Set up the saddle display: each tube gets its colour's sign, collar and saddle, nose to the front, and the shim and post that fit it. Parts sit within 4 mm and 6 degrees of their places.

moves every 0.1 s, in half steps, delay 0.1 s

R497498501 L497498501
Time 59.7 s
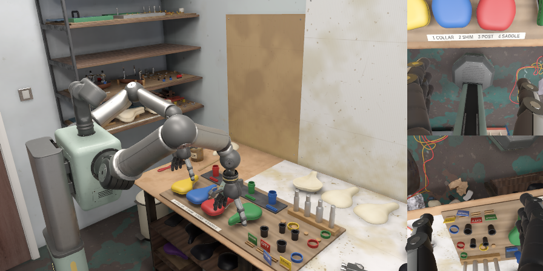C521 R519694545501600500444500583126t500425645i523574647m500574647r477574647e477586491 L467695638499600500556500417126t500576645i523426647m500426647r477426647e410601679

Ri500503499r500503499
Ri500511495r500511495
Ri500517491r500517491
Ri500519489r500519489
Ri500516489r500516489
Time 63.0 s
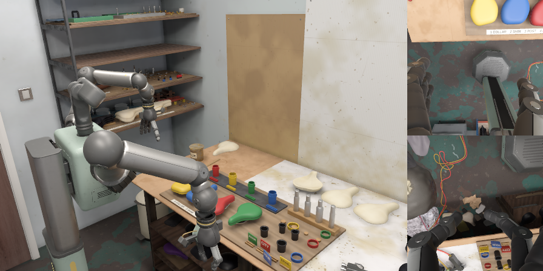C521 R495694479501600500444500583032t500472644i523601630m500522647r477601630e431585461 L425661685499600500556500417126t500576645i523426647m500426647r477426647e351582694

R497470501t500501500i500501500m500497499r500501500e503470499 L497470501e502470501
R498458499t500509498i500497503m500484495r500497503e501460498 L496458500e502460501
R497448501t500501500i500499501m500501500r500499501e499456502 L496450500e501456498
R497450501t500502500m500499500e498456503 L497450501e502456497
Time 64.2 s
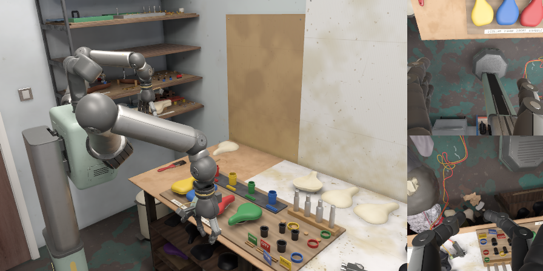C521 R495668479501600500444500583027t500476645i523602629m500521646r477602629e430560461 L425635685499600500556500417126t500576645i523426647m500426647r477426647e351558693

R498462499e503460499 L497464501e503460502
R498472499e507468497 L497474501e502466504
R497488501e507484497
L497496501
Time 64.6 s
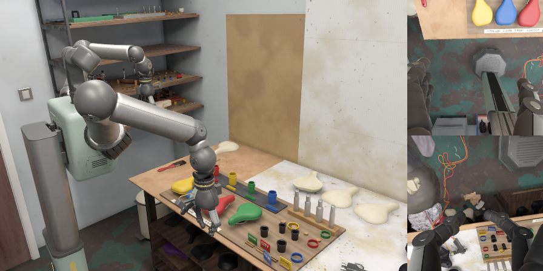C521 R495661479501600500444500583027t500476645i523602629m500521646r477602629e431552461 L425629685499600500556500417126t500576645i523426647m500426647r477426647e351550694

hold
hold
hold
hold
B502499506
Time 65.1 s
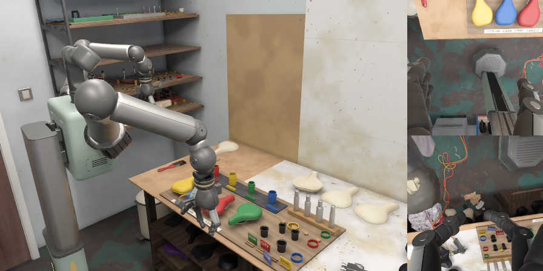C521 R495661479501600500444500583027t500476645i523602629m500521646r477602629e431552461 L425629685499600500556500417126t500576645i523426647m500426647r477426647e351549694

B506497517
B511495530
B515493541
B519492552
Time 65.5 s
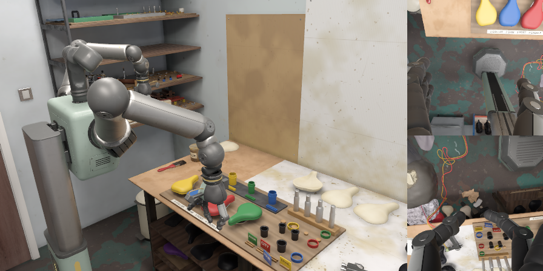C521 R504661488501600500438500579027t500476645i523602629m500521646r477602629e439552464 L420628689500600500561500421126t500576645i523426647m500426647r477426647e348549693

B522491560
B524490566
B526489573
B527489576
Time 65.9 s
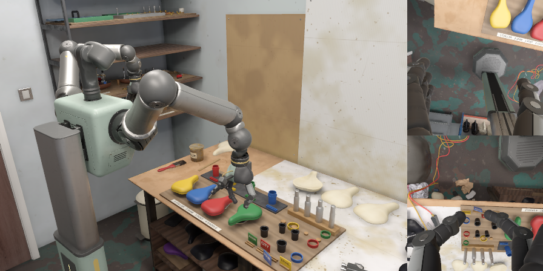C521 R528661518500600500425500566027t500476645i523602629m500521646r477602629e466552481 L408629699499600500575500434126t500576645i523426647m500426647r477426647e336549690

B527489575
B526490573
B524490567
B522491562
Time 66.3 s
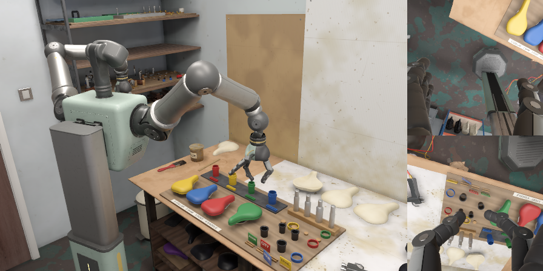C521 R547661558500600500412500547027t500476645i523602629m500521646r477602629e496552509 L389629708499600500588500453126t500576645i523426647m500426647r477426647e321549682

B519492554
B515493543
B511495531
B507497519
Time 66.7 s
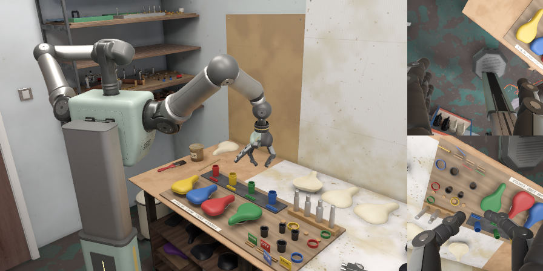C521 R555661588500600500405500533027t500476645i523602629m500521646r477602629e513552533 L376629711500600499594500467126t500576645i523426647m500426647r477426647e311549675

hold
hold
B500500500
E490501
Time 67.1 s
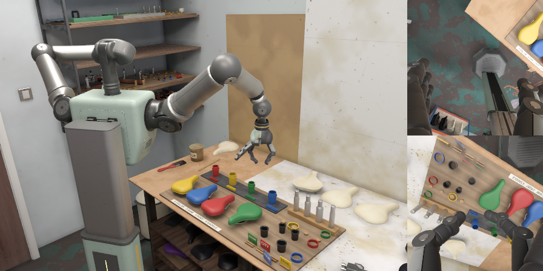C521 R555661591500600500405500531027t500476645i523602629m500521646r477602629e516552538 L374628711500600500595500469126t500576645i523426647m500426647r477426647e310549673

E465503
E431505
E402507
E387508
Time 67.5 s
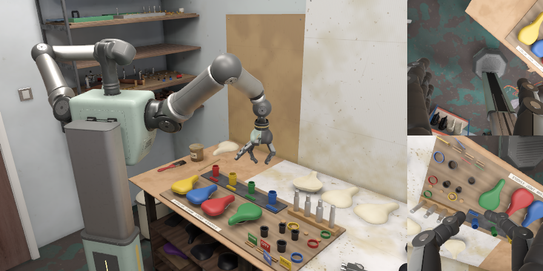C521 R555661592500600500405500530027t500476645i523602629m500521646r477602629e516552538 L373629712500600499595500469126t500576645i523426647m500426647r477426647e310549673

E392508
E416506
E450504
hold
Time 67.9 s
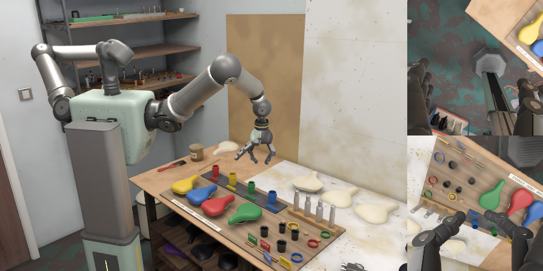C521 R555661592500600500405500530027t500476645i523602629m500521646r477602629e516552538 L373628711500600500595500469126t500576645i523426647m500426647r477426647e310549673

hold
hold
hold
hold
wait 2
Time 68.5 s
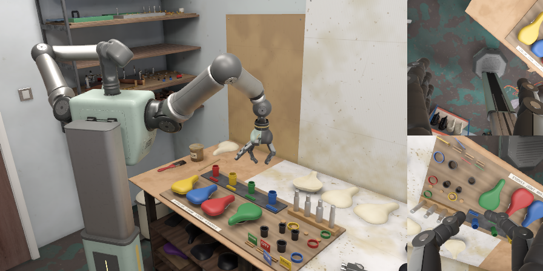C521 R555661592500600500405500530027t500476645i523602629m500521646r477602629e516552538 L373628711500600500595500469126t500576645i523426647m500426647r477426647e310549673

hold
R500502496498500499500
R501504494496500495500
R504506493494500494500
R506508490492498493500
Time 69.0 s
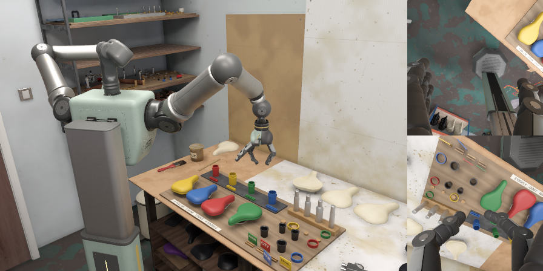C521 R556662591502600498405503530027t500476645i523602629m500521646r477602629e516552539 L373628711500600500595500469126t500576645i523426647m500426647r477426647e310549673

R508508486491498492500
R511510486492498490500
R512512484490498489500
R513514482487498487500
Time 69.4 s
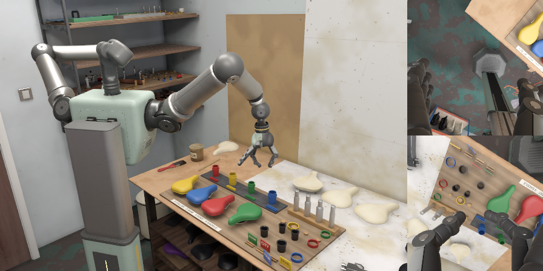C521 R559665589509599492405511528027t500476645i523602629m500521646r477602629e518551541 L373628711500600500595500469126t500576645i523426647m500426647r477426647e310549673

R516514481486496485500
R518514478484494484500e517496531
R519514476484494484500e516496535
R520514477483494481500e519500534
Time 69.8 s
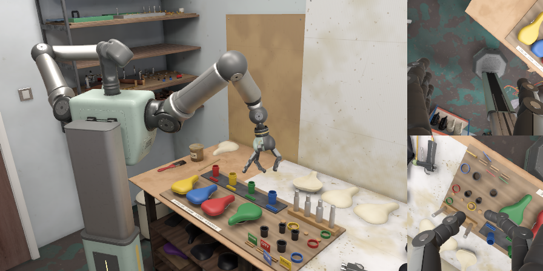C521 R563668584520596481406524523027t500476645i523602629m500521646r477602629e522551547 L373628711500600500595500469126t500576645i523426647m500426647r477426647e310549673

R520514477482492480500e522504534
R521512475482488480500e524506535
R523512476483486478500e523506537
R522510478483486478500e524510538
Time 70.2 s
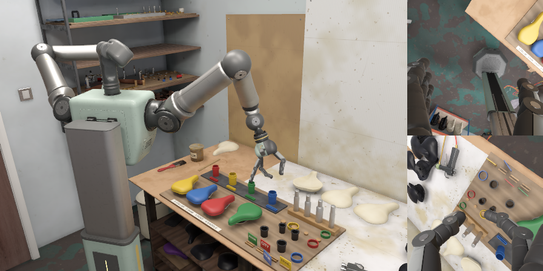C521 R569671579536589470409540512027t500476645i523602629m500521646r477602629e526551554 L373628711500600500595500469126t500576645i523426647m500426647r477426647e310549673

R521508480481484477500e525514540
R522506483482482475500e525516540
R520506486484480476500e525520540
R518504490484476476500e525522540
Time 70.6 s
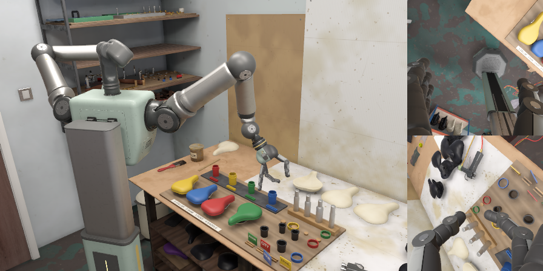C521 R575673575554576465417556494027t500476645i523602629m500521646r477602629e531554562 L373629711500600500595500469126t500576645i523426647m500426647r477426647e310549673

R513504494485474477500e526526539
R510506499487472478500e528530540
R508504502487470478500e528532540
R503504506489468480500e525536536
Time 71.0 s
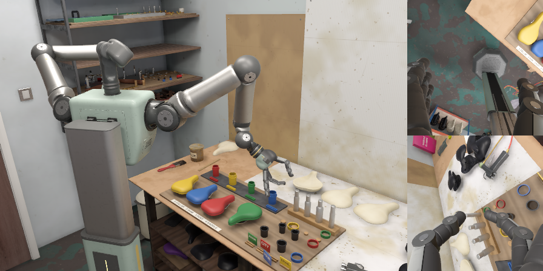C521 R578674575573562470431567472027t500476645i523602629m500521646r477602629e536559571 L373628711500600500595500469126t500576645i523426647m500426647r477426647e310549673

R495506513492464482500e523540532
R487508518493462484500e524542530
R481508521494462487500e524546530
R472510523497460489500e521548524
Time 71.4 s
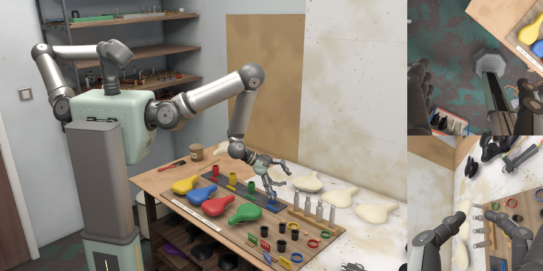C521 R577676579586550488451572451027t500476645i523602629m500521646r477602629e542567578 L373628711500600500595500469126t500576645i523426647m500426647r477426647e310549673

R462516529502458492500
R448524541514460496500
R435540566534472501500e520574482
R440548590554494506500e516580454
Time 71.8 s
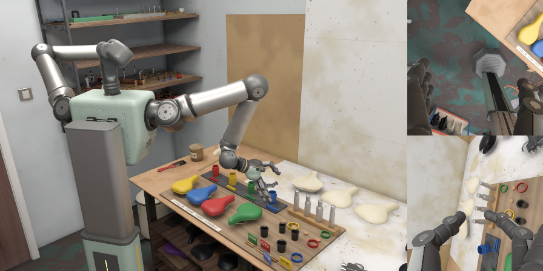C521 R568681588587546517470577444027t500476645i523602629m500521646r477602629e546579582 L373628711500600499595500469126t500576645i523426647m500426647r477426647e310549673

R454542601568514510500e508584442
R469528605574526513500e501582440
R480512604574530513500e497582442
R487498604574534513500
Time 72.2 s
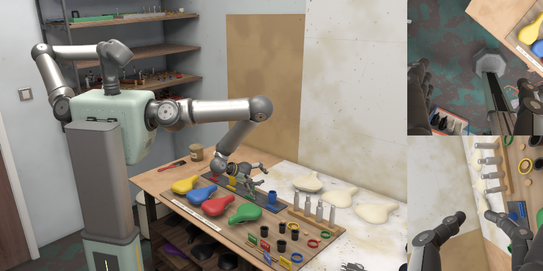C521 R560689608587541528462591484027t500476645i523602629m500521646r477602629e549597570 L373628711500600500595500469126t500576645i523426647m500426647r477426647e310549673

R497484596572536515500e486584450
R508470586572538512500e479584457
R517460570572540512500e475586460
R526454555569542513500e470584464
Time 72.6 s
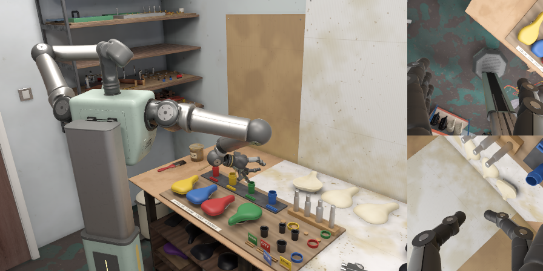C521 R560686630591534522459575552027t500476645i523602629m500521646r477602629e545616558 L373629711500600499595500469126t500576645i523426647m500426647r477426647e310549673

R535452539569546513500e466582471
R541452524567548512500e461582479
R544456508565550513500
R547462488564552514500
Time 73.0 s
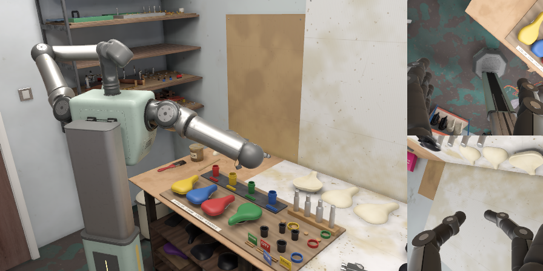C521 R569677637593536506481534592027t500476645i523602629m500521646r477602629e537636551 L373628711500600500595500469126t500576645i523426647m500426647r477426647e310549673

R548470470561554515500
R546478453556554515500
R543490439554556515500
R536504431551558516500
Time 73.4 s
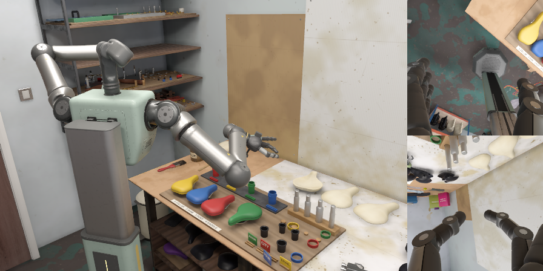C521 R579672629586549486521490597027t500476645i523602629m500521646r477602629e525655549 L373628711500600499595500469126t500576645i523426647m500426647r477426647e310549673

R532516419550558518500
R528518405545558517500
R531506393535552516500
R537486387519540511500
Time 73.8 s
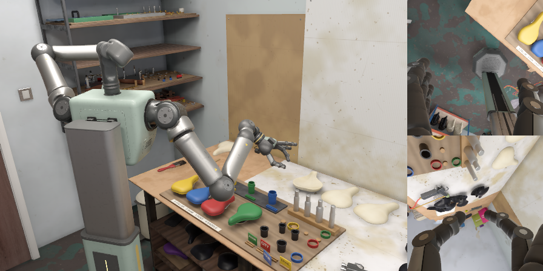C521 R586676609568568473563465570027t500476645i523602629m500521646r477602629e509670551 L373628711500600499595500469126t500576645i523426647m500426647r477426647e310549673

R539470383508528510500
R534464383502520508500
R524466384499516509500
R513472380501514510500
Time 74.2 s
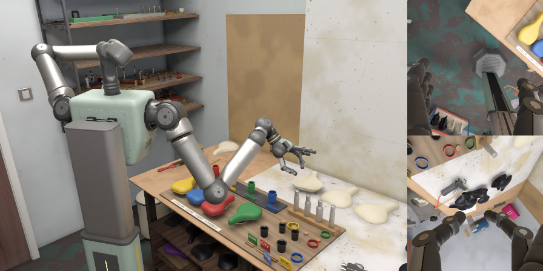C521 R593671583555576465578467552027t500476645i523602629m500521646r477602629e503676555 L373628711500600499595500469126t500576645i523426647m500426647r477426647e310549673

R502484383503514511500
R492494388504512514500
R485508391506508517500
R483526399509504519500
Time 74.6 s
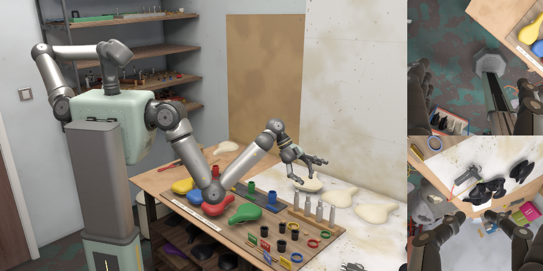C521 R593669558543583464586474543027t500476645i523602629m500521646r477602629e501678559 L373628711500600500595500469126t500576645i523426647m500426647r477426647e310549673

R481544414511498520500e491510516
R481556431511492520500e489510514
R481564445512490519500e490510517
R482566459513488517500e491508520
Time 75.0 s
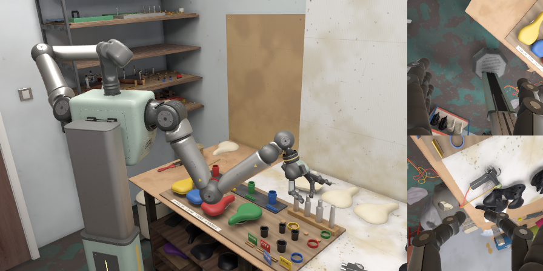C521 R588681541530592474588483544027t500476645i523602629m500521646r477602629e499681564 L373628711500600499595500469126t500576645i523426647m500426647r477426647e310549673

R482564468511486516500e491508520
R479564476512486514500e491508520
R479562481512488512500e490508517
R477560484513488510500e490508517
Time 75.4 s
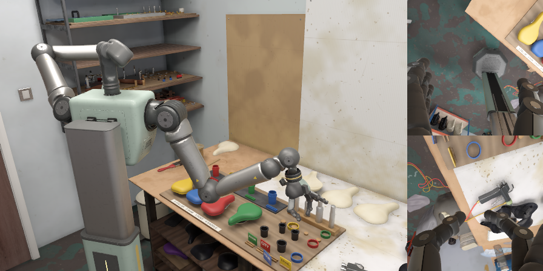C521 R584696535521597487585489551027t500476645i523602629m500521646r477602629e498682568 L373628711500600500595500469126t500576645i523426647m500426647r477426647e310549673

R477556489511488509500e493506517
R479552492512488507500e493506517
R480546495510490506500
R480544495509490505500
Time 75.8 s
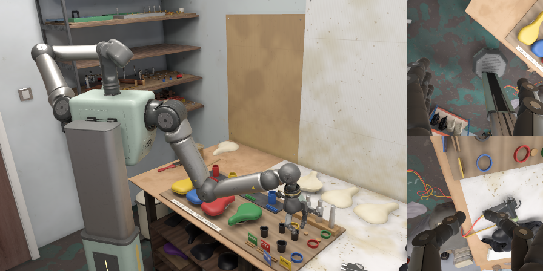C521 R580707534516599497581489557027t500476645i523602629m500521646r477602629e496684572 L373628711500600499595500469126t500576645i523426647m500426647r477426647e310549673

R480540498509492505500
R481534500509494505500
R484528500508494502500
R488524500506494501500e494502503
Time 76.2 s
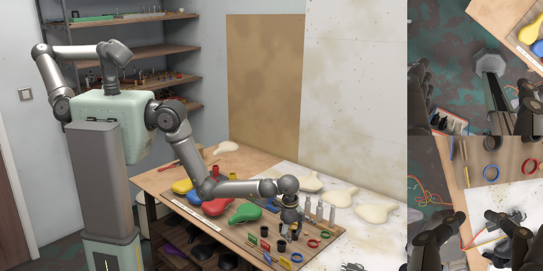C521 R576717534512599505577487562027t500476645i523602629m500521646r477602629e495685576 L373628711500600500595500469126t500576645i523426647m500426647r477426647e310549673

R490518501503496502500
R491512499502496501500
R494506499502498501500
R496502500
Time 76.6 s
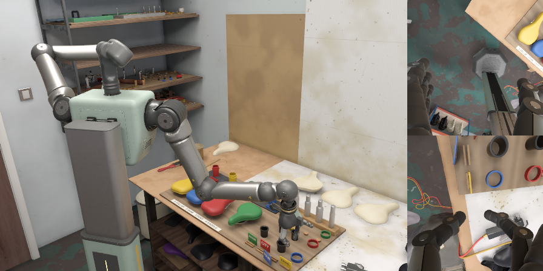C521 R574721534511599508575486564027t500476645i523602629m500521646r477602629e494685577 L373628711500600500595500469126t500576645i523426647m500426647r477426647e310549673

hold
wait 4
R498498496
hold
hold
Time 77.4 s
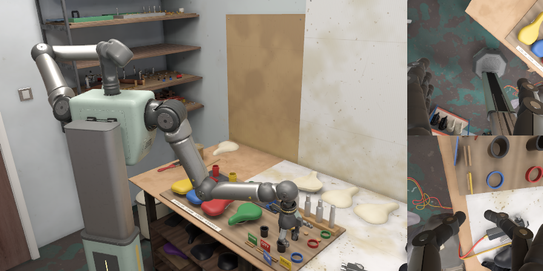C521 R574721534510599509576487564027t500476645i523602629m500521646r477602629e494685577 L373628711500600499595500469126t500576645i523426647m500426647r477426647e310549673

hold
R499518506501500498500
R499540513
R498558511
R498566503500498500500
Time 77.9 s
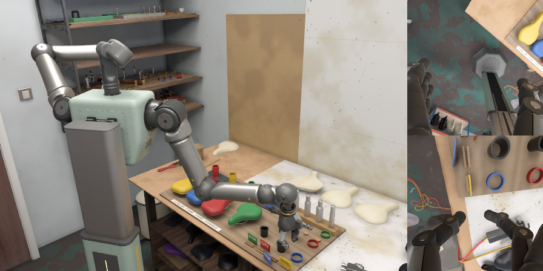C521 R574726535511599509575486564027t500476645i523602629m500521646r477602629e493686578 L373628711500600500595500469126t500576645i523426647m500426647r477426647e310549673

R497558501
R498542499
R498520499
R498506499
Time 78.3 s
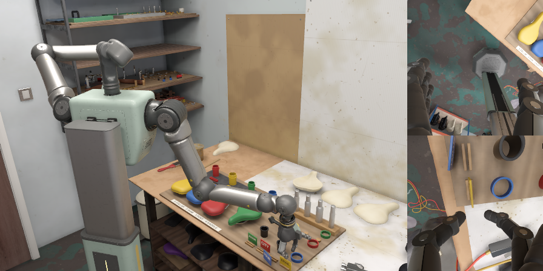C521 R574738536510599509575486565027t500476645i523602629m500521646r477602629e492686579 L373628711500600499595500469126t500576645i523426647m500426647r477426647e310549673

hold
hold
R500514500t500502500m500499500
R500530500m500497499
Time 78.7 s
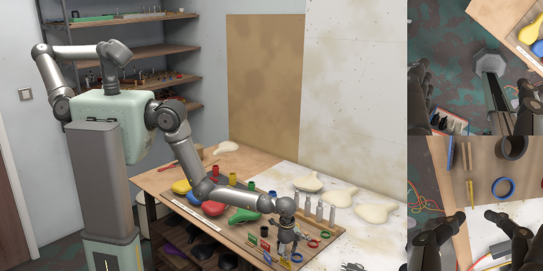C521 R574739536511599509575486565027t500476645i523602629m500521646r477602629e491686579 L373628711500600500595500469126t500576645i523426647m500426647r477426647e310549673

R498538499t500507498i500497503m500489497r500497503
R498538499t500501500i500501500m500499500r500501500
R498528499t500505499i500499501m500495499r500499501
R498518499t500499501i500501499m500504502r500501499
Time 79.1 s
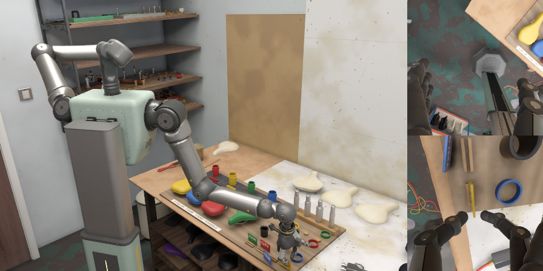C521 R574747537510599509575486565017t500480644i523602630m500515645r477602630e491686579 L373628711500600499595500469126t500576645i523426647m500426647r477426647e310549673

R498508499
hold
Ri500502498r500502498
Rt500499500
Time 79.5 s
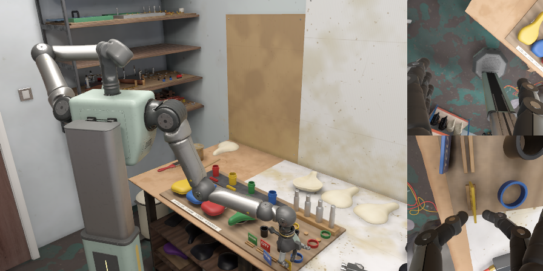C521 R574750537511599509575486565021t500480645i523601631m500519647r477601631e491686578 L373628711500600500595500469126t500576645i523426647m500426647r477426647e310549673

R498500499t500502500m500498500
Rt500505500i500502498m500495500r500502498
hold
Rt500505500m500495500
Rt500505500i500502498m500495500r500502498
Rt500505500m500495500
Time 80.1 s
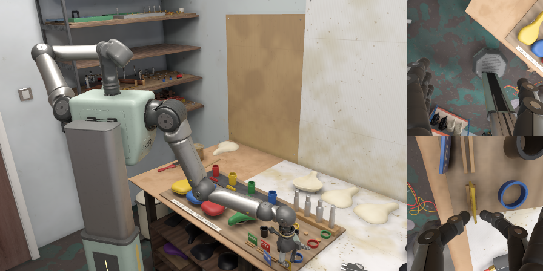C521 R574750537511599509575486565012t500484645i523601631m500514647r477601631e491686578 L373628711500600500595500469126t500576645i523426647m500426647r477426647e310549673

Rt500505500m500495500
Rt500505500m500495500
Rt500505500m500495500
Rt500501499m500498499
